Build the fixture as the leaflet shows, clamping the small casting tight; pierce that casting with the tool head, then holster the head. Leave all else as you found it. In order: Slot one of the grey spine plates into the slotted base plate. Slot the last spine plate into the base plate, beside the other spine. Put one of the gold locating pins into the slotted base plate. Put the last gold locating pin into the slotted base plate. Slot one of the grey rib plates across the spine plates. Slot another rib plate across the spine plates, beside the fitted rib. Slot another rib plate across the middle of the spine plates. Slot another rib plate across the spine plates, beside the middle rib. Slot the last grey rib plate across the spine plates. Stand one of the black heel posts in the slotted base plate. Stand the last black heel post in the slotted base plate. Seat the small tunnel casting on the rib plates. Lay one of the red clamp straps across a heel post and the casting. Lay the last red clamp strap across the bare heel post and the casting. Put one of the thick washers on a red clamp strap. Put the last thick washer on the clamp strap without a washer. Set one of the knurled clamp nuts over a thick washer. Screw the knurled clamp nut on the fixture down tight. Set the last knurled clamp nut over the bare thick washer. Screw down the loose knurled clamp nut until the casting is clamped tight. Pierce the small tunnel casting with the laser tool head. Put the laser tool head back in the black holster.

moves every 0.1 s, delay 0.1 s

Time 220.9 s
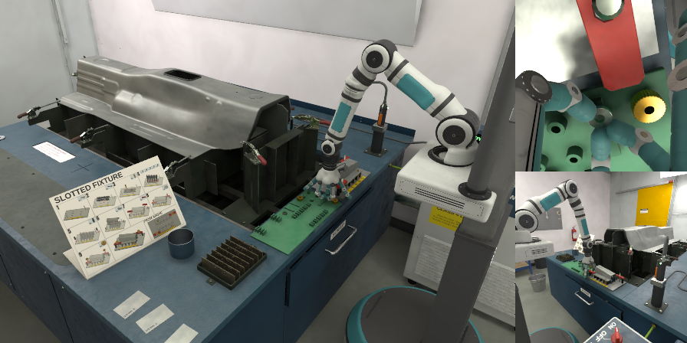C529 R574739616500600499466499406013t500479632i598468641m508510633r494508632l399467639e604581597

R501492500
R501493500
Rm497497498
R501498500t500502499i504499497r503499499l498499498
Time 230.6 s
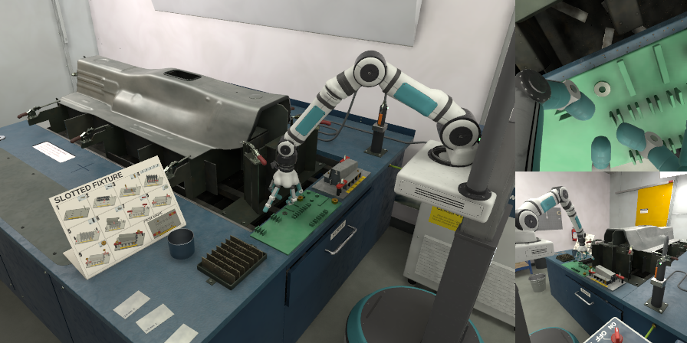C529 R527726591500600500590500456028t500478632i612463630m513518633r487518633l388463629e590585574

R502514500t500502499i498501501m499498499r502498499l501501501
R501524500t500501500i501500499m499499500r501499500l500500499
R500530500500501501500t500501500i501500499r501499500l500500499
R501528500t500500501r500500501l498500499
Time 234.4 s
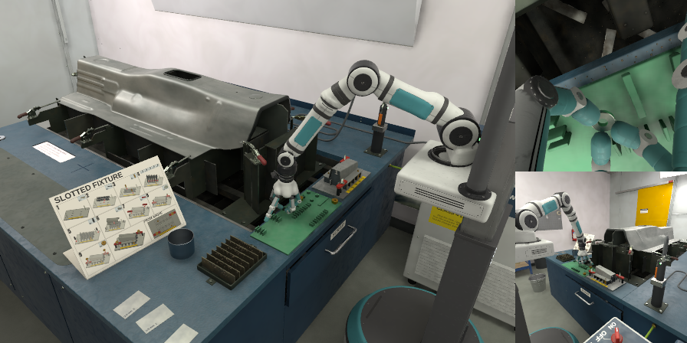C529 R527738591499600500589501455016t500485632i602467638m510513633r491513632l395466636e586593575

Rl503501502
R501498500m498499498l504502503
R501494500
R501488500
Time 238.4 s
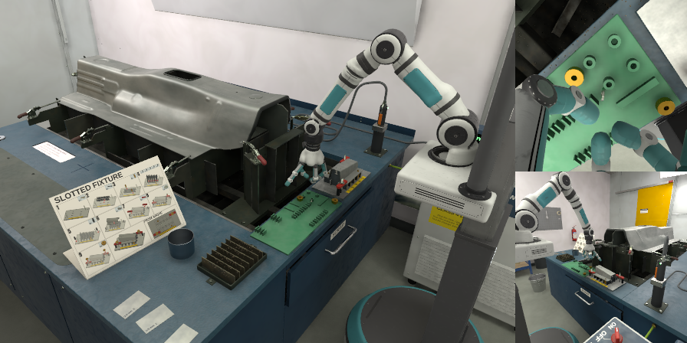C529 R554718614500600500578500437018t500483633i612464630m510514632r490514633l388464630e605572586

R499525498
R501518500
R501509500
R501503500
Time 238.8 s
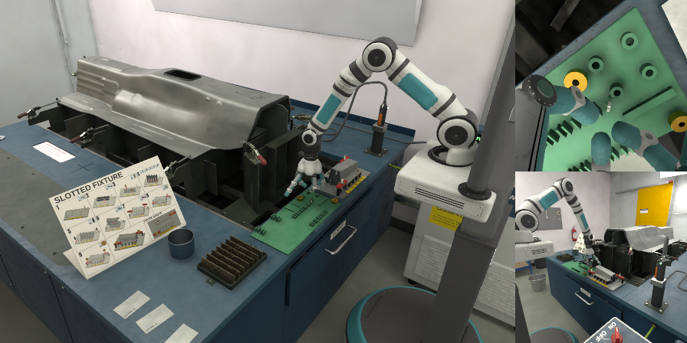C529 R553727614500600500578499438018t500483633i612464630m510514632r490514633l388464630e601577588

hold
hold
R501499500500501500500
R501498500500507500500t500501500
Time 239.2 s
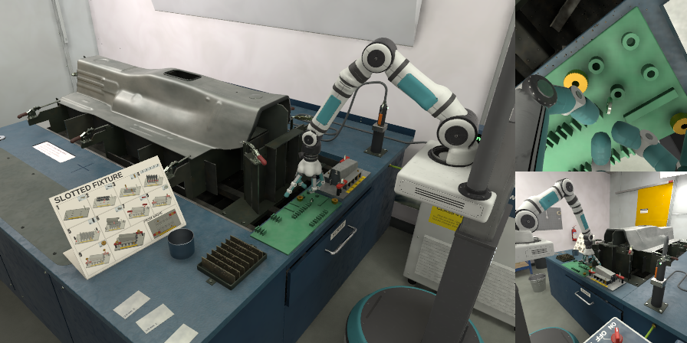C529 R553727614500600500578500438018t500483633i612464630m510514632r490514633l388464630e601578588

R502498500500515501500t500503498i497501502m498498499r502498498l502501502
R502499499500528501500t500501500i500500499m499500500r500499500l499500499
R502499499500540500500t500502499i499500501m499499499r501498499l501500501
R502499499500547500500t500499501i503499498m500500501r500500501l499499499
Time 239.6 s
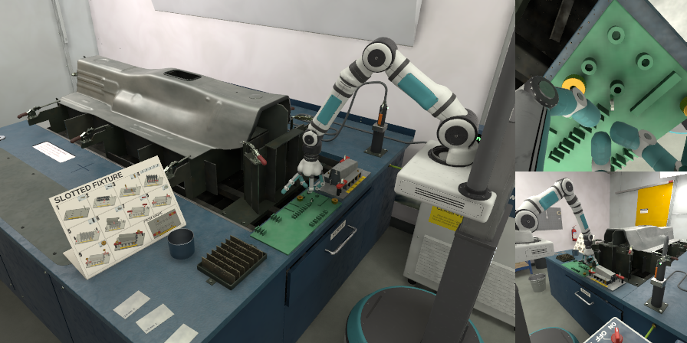C529 R553727613500600500548500412015t500485632i611464630m509513632r491513632l388464630e601577588

R503498499500550500500
R503498499500552500500t500499501
R502498499500552500500m500499500
R502499499499551501500
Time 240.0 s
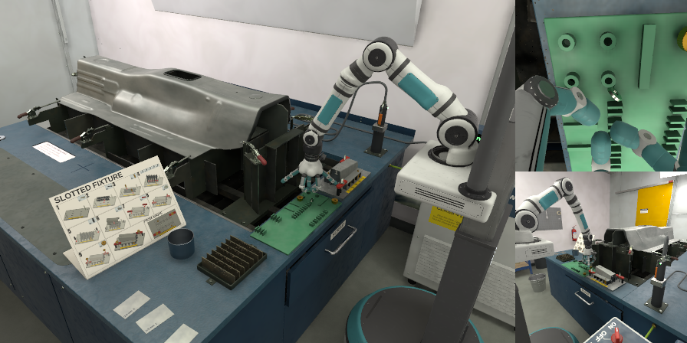C529 R554727613500600500483500402016t500484633i613463629m509513633r491513633l388463629e601577588

R502499499499551501500
R503498499500552500500
R502498499500552500500
R502498499500551500500
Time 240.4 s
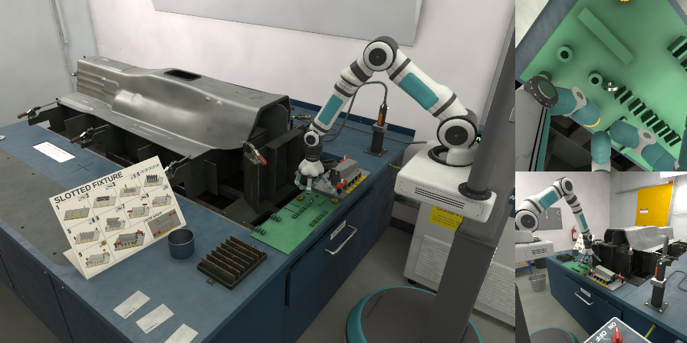C529 R554726612499600500419500442015t500484633i613463629m509512633r491513633l388463629e602576588

R502498499499551500500
R503499498499552500500
R503499499500552500500
R502498499500551500500
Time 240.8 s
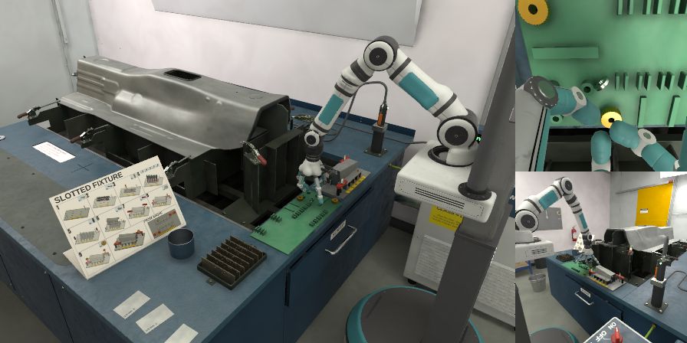C529 R555726612500600500401500515015t500484633i613463629m509512633r491513633l388463629e602576587

R502498499500551501500
R503499499499552501500
R503499499499552500500
R503499499500551500500
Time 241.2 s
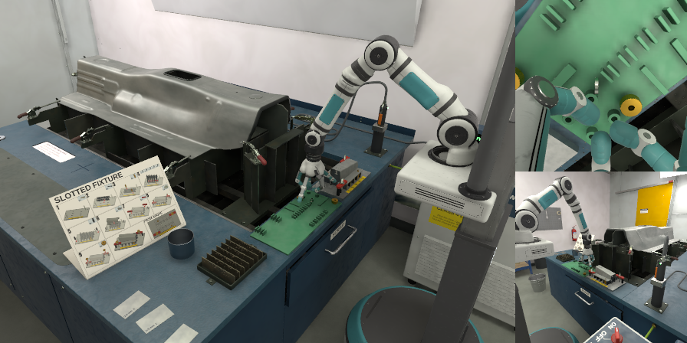C529 R555726611500600500448500585015t500484633i613463629m509512633r491513633l388463629e602575587

R502499499500551500500
R502498499499552501500
R502498499499552501500
R503498499500551500500
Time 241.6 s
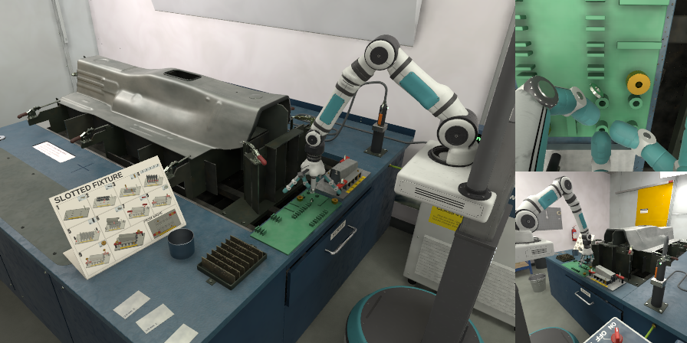C529 R556726611499600500513500599015t500484633i613463629m509512633r491513633l388463629e602575587

R503499499500551500500
R502499499500551500500
R502498499500552500500
R502498499500552501500
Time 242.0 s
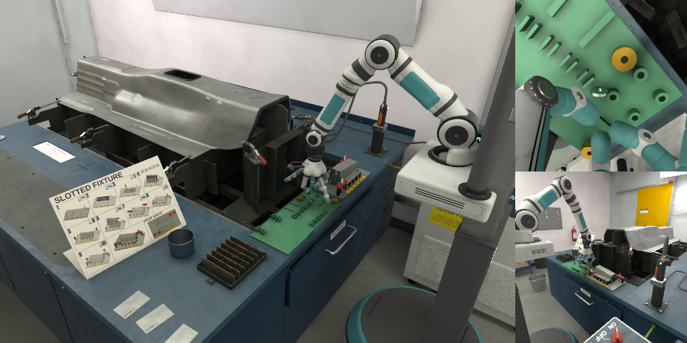C529 R556725610500600500584500554015t500484633i613463629m509512633r491513633l388463629e603575586

R503499499500550501500
R503504499499541500500
R502509499499529500500
R501513500500516500500
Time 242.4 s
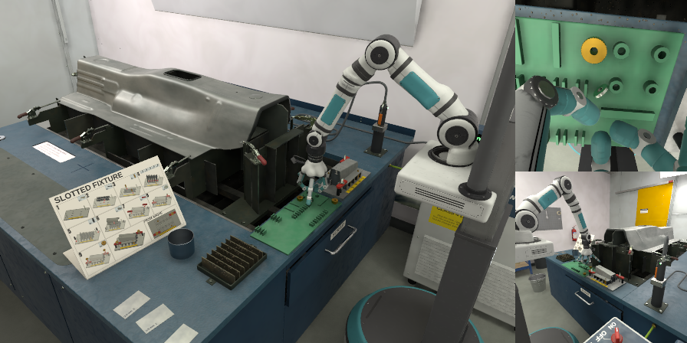C529 R557727610500600500600500496015t500484633i613463629m509512633r491513633l388463629e602576587

R501514500
R501508500
R501502500
hold
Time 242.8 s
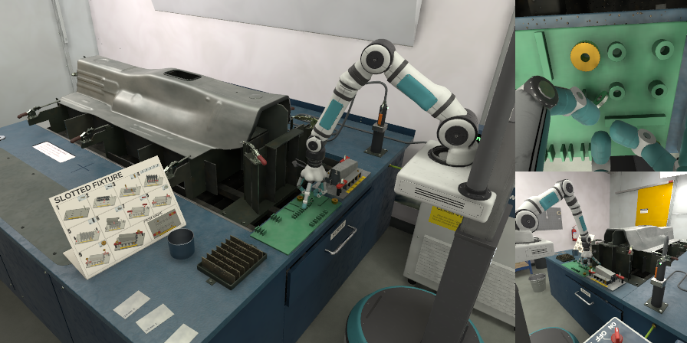C529 R557731610500600500600500491015t500484633i613463629m509512633r491513633l388463629e600579588

hold
R501504500
R501510500
R501513500
R502513499
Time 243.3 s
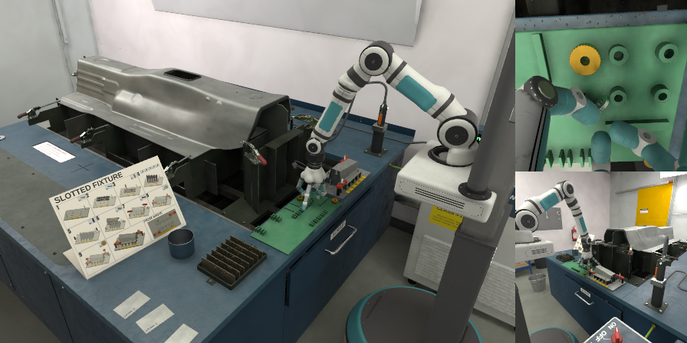C529 R557735610500600500600500491015t500484633i613463629m509512633r491513633l388463629e598581589

R502511499
R501509500
R501507501
R501506500
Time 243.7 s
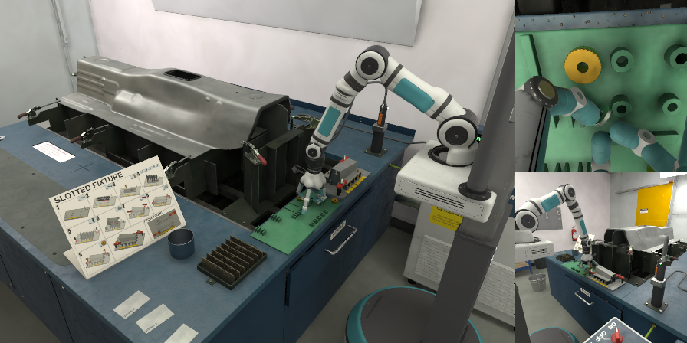C529 R557739610500600500600500491015t500484633i613463629m509512633r491513633l388463629e597584589

hold
R501500500
Rt500502500m499499500r501498500
Rt500505500m497496500r503496500
Rt500505500r503496500
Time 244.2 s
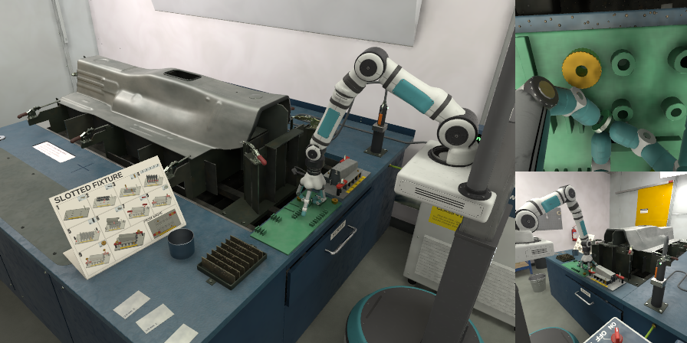C529 R557741610500600500600500491015t500485633i613463629m509512633r491512633l388463629e596586590

Rt500505500m497496500r503496500
Rt500505500m497496500r503496500
Rt500505500m496496500r504495500
Rt500501499m499499499r502499498
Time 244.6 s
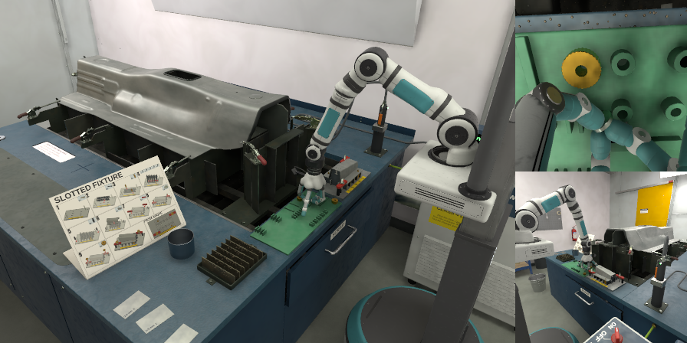C529 R557741610500600500600500491004t500491633i613463629m507508633r493508634l388463629e596586590

Rt500503496i498500501m498498496r503497496l502501502
Rt500505494i495501504m497496494r504496494l505502505
Rt500504497i494502505m497497497r503497496l506502505
Ri494502505l506502505
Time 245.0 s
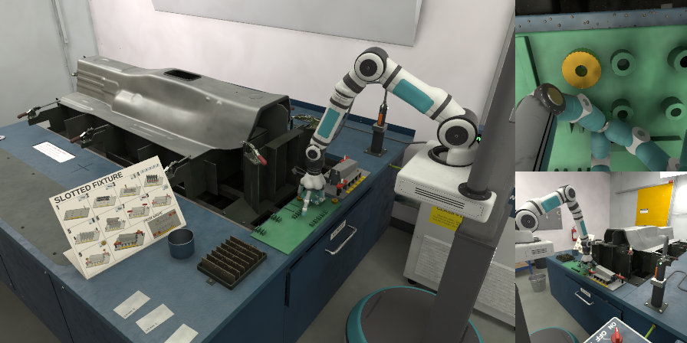C529 R557741610500600500600500491003t500492632i611464631m507508633r494508633l389464631e596586590

Rt500503498i494502505l506502505
Ri494502505l506502505
Ri494502504l506502505
Ri494502504l503501502
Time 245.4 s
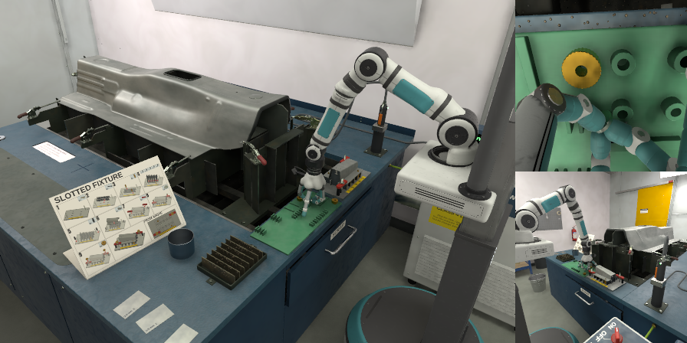C529 R557741610500600500600500491003t500492632i603466637m506508633r494508633l397467638e596586590

Ri494502504
R501495500i493502504
R501491500i494502503l502501501
R502489500l503501502
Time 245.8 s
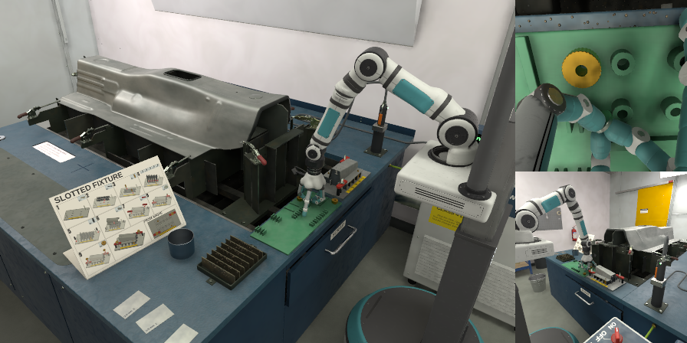C529 R557740610500600500600500491003t500492632i595469642m506508633r494508633l400467640e597584589

R502489500i497501502l504501502
R501488501l503501502
R501490500l503501501
R501494500l503501501
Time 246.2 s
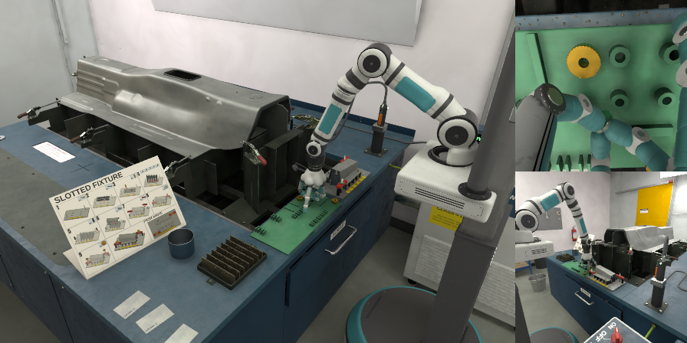C529 R557736610500600500600500491003t500492632i592470644m506508633r494508633l404469642e598582589

hold
Rl503501502
hold
hold
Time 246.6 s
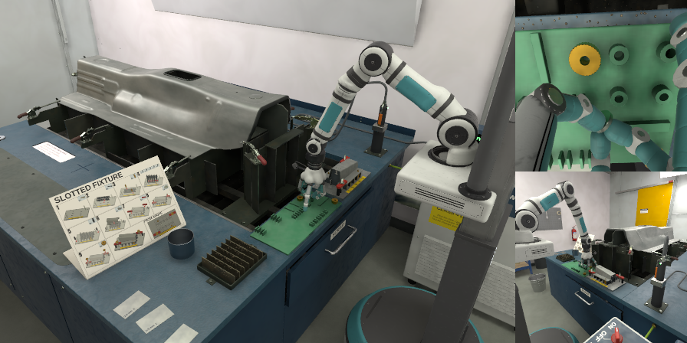C529 R557734610500600500600500491003t500492632i591470645m506508633r494508633l407470644e599581588

R501493499
R500488497500499501500
R496490489500494502500m497497497
R491494481500488504500
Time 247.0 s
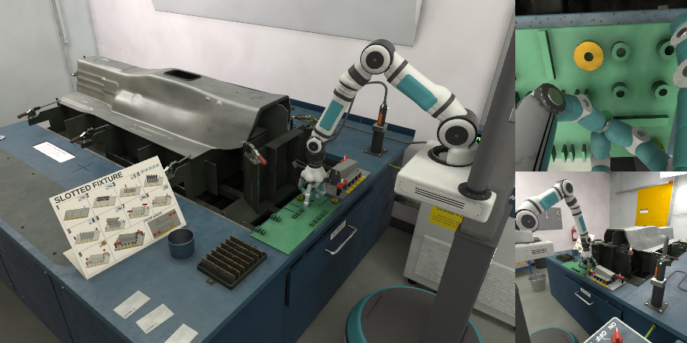C529 R557731609499600500600501493003t500492632i591470645m506508633r494508633l409470645e600579587

R488497474500483505500
R486499470499480506500
R485499468499480506500t500504497r503496496
R486499468498480506500m496496497r504496496
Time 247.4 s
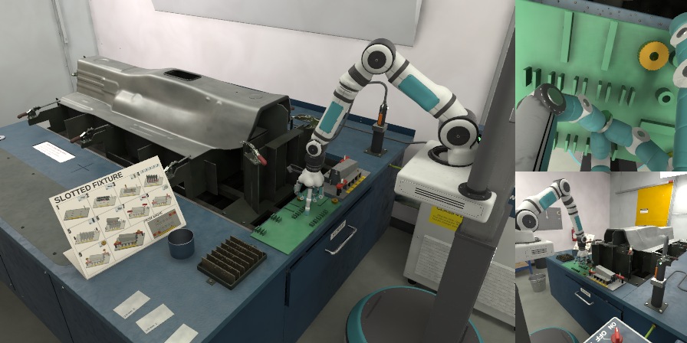C529 R550731597492600499598508519003t500492632i591470645m506508633r494508633l409470645e598577582

R486498469498480506500t500505496m496496496
R486498469497480506500l501500500
R485498469497480506500
R484499469497480506500r504495496
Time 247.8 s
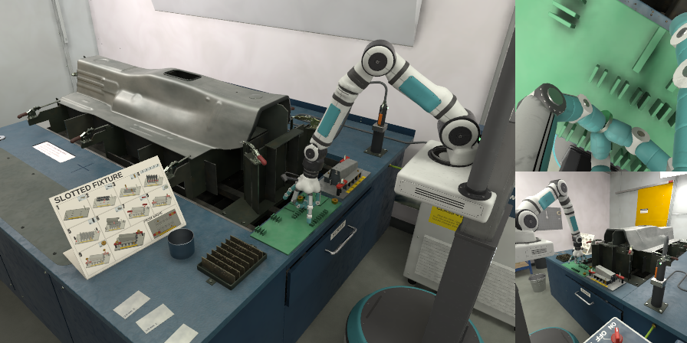C529 R543730581484598491585518550003t500492632i591470645m506508633r494508633l410470645e596577574

R484499469496480505500l501501500
R486499470495480505500
R487501473495482504500
R489505478496484504500
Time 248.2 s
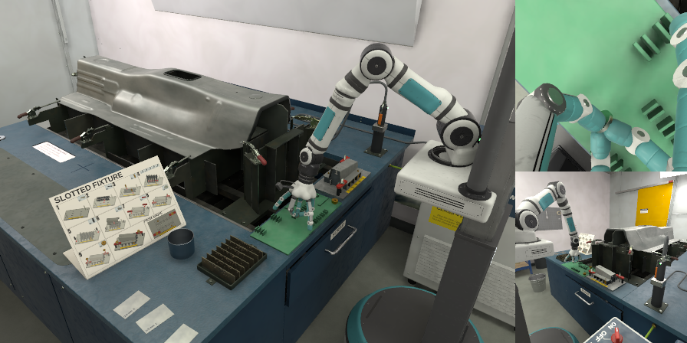C529 R536731569482597482568526569003t500492632i591470645m506508633r494508633l411471645e594579571

R494511486498490503500t500504497i499500500m497497497r503496496
R498515493m497496497r504496496
R500516498t500503498m497497498r503497497
R501515500
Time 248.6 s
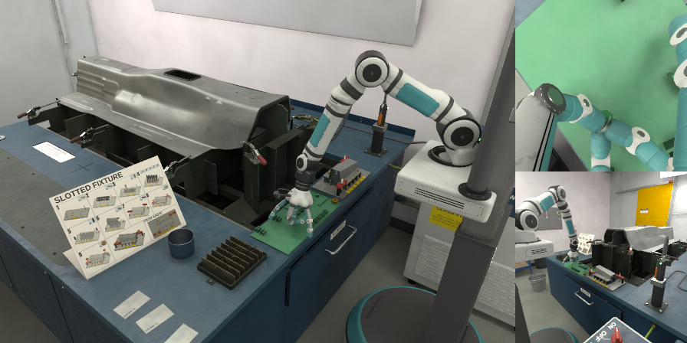C529 R534736564482596477559529576003t500492632i590470645m506508633r494508633l411471645e590584569

R502511501m497497497l499499500
R501506501
R501503500
hold
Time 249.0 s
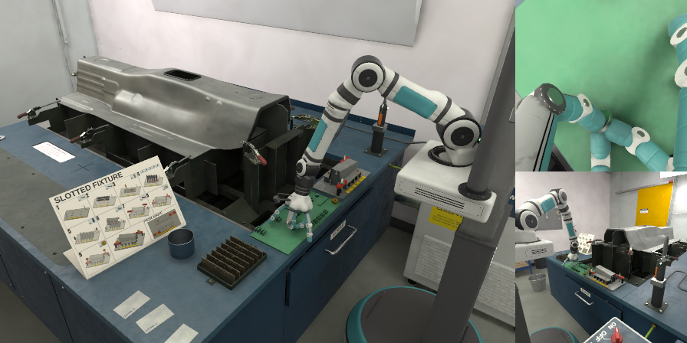C529 R534741564481596477559529575003t500492632i590470645m506508633r494508633l410470645e587588570

hold
Ri501500500
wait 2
R501498501t500502499m499499499r502498499
R502498501501500499500t500499500i499500500m500499500r500499500
R502498502m500501500r500501500
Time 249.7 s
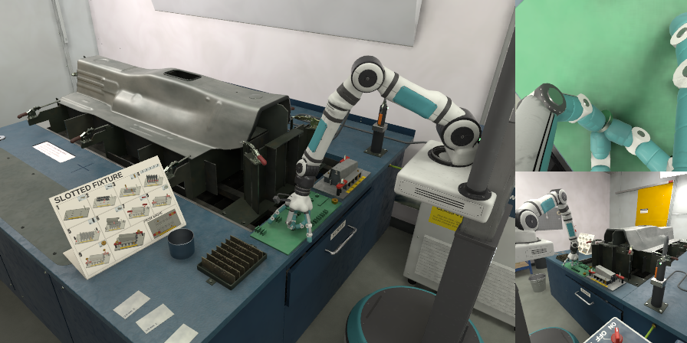C529 R534741564482596478559529575004t500491633i591470645m507508633r493508634l410470645e588588570

R502498502502500499500m500501500
R503498502502500498500t500499499m500501499r499501499
R503498501502500498500m501501499r499501499
R502498501502500499500t500494500i502499499m503504500r497504500l499500499
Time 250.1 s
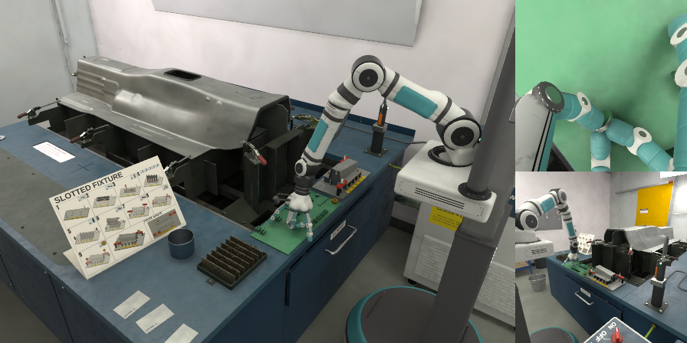C529 R534740565484597480560526576007t500490632i590470645m507509633r493509633l410470645e588588569

R502498502502500499500t500492500i512496493m504507500r496506500l488496493
R503499502502500498500t500490500i515495491m505509500r495508500l485495491
R503498501502500498500t500493500i515496490m504506500l485495490
R503497501502500499500i512497491l488496491
